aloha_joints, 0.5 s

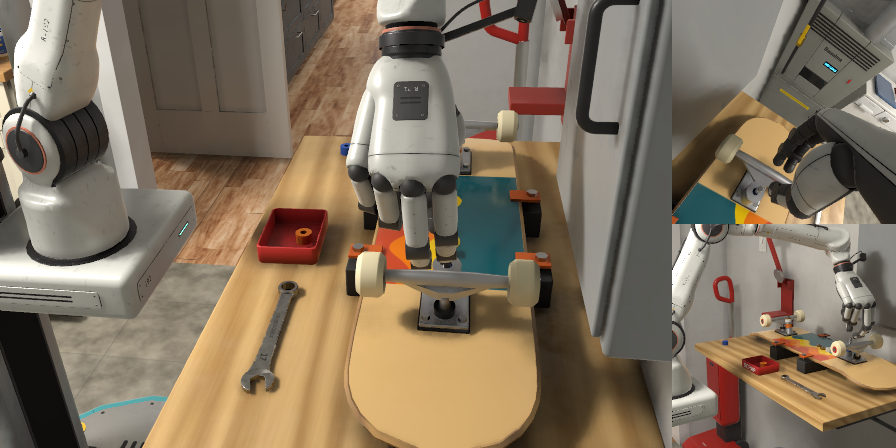R joints 16 18 85 -47 83 59, 629 -225 170, 5 24 -97, -1 -97 -24, 24, tips 21 44 176, 33 89 178, 9 90 177, -13 59 83, -31 58 76. Torso joints 492. Base. Camera 647 -903 573, -16 85 -50, 99 16 -4
[0.282, 0.317, 1.476, -0.823, 1.447, 1.027, 0.18, 0.021, 0.044, 0.176, 0.033, 0.089, 0.178, 0.009, 0.090, 0.177, -0.013, 0.059, 0.083, -0.031, 0.058, 0.076, 0.492, 0.000, 0.000, 0.000]

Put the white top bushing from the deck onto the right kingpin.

[0.259, 0.305, 1.435, -0.847, 1.525, 0.994, 0.19, 0.021, 0.043, 0.176, 0.034, 0.090, 0.178, 0.009, 0.091, 0.177, -0.014, 0.057, 0.092, -0.030, 0.057, 0.082, 0.492, 0.000, 0.000, 0.000]
